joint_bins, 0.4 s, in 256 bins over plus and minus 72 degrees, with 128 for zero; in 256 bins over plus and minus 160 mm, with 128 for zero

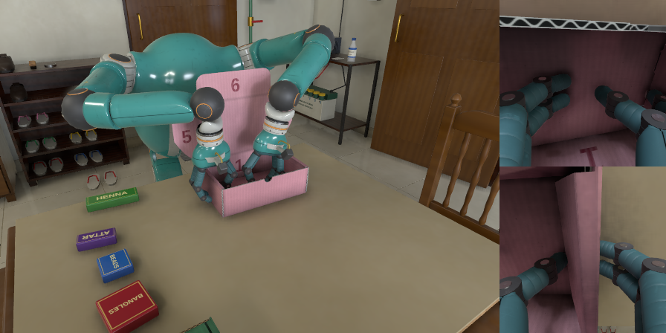R joints 110 49 -64 83 -87 96 -33, 562 -98 37, -10 6 -99, 2 -100 -6, 27, tips 0 -24 145, 12 20 146, -12 20 146. L joints 135 47 -106 82 -57 60 -37, 573 22 36, -3 -25 -97, 2 -97 24, 25, tips 0 21 145, 12 -20 147, -12 -21 147. Torso joints 316. Base. Camera 1234 -331 475, -80 39 -46, 44 90 0

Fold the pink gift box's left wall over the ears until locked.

128 129 128 128 128 128 128 17 128 141 124 128 119 125 128 120 125 128 128 128 128 128 128 128 68 128 128 128 128 128 128 128 128 127 128 128 128 128
